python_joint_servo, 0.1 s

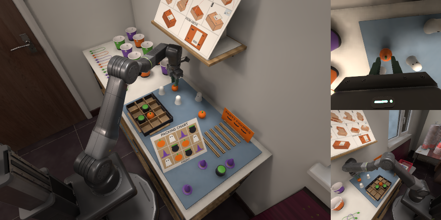R joints -30 56 43 0 81 30, 682 279 82, 0 0 -100, 0 -100 0, 30. Torso joints 373. Base. Camera 184 -447 883, 31 55 -78, 84 -54 -4
arm.servo_j([-0.518, 0.979, 0.755, -0.004, 1.407, 0.518])
arm.gripper.move(0.030)
torso.move(0.373)
base.move(0.000, 0.000, 0.000)

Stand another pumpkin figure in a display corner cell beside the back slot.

arm.servo_j([-0.518, 0.988, 0.771, -0.004, 1.382, 0.518])
